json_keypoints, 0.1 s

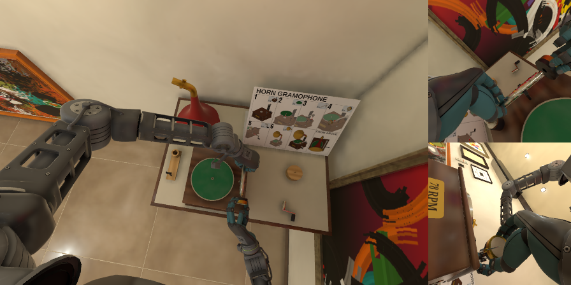R 306 -40 174, 97 25 1, -19 72 67, 44, tips 15 17 124, 24 76 125, 7 76 125, -11 43 56. L 437 -4 181, 1 3 -100, -14 99 3, 10, tips 15 -35 124, 21 -61 125, 4 -60 125, -13 -57 121. Base. Head 24 69. Camera 211 23 940, 33 15 -93, 41 -91 0
{"right": {"points": [190.2, -69.4, 172.4, 312.6, -62.8, 152.6, 300.2, -16.5, 195.3], "thumb": [14.7, 16.5, 124.1], "index": [23.6, 75.7, 125.0], "middle": [6.7, 75.7, 124.9], "ring": [-10.7, 43.2, 56.1]}, "left": {"points": [435.6, -7.6, 301.0, 434.5, 11.1, 181.5, 438.6, -18.7, 180.6], "thumb": [15.1, -35.2, 124.1], "index": [21.2, -61.1, 125.0], "middle": [4.2, -59.6, 125.2], "ring": [-12.8, -56.9, 120.9]}, "base": [0.0, 0.0, 0.000], "head": [0.421, 1.198]}

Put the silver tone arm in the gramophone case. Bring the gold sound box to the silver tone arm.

{"right": {"points": [195.3, -67.7, 173.9, 316.4, -56.8, 159.0, 307.2, -21.2, 191.7], "thumb": [16.8, 45.9, 116.8], "index": [21.8, 60.6, 122.1], "middle": [6.5, 62.6, 120.9], "ring": [-10.7, 43.3, 56.1]}, "left": {"points": [435.0, -7.7, 301.4, 434.7, 5.9, 181.7, 437.4, -13.8, 181.1], "thumb": [15.4, -61.2, 113.1], "index": [20.0, -46.7, 118.9], "middle": [4.4, -51.9, 121.3], "ring": [-11.6, -53.2, 119.7]}, "base": [0.0, 0.1, 0.000]}
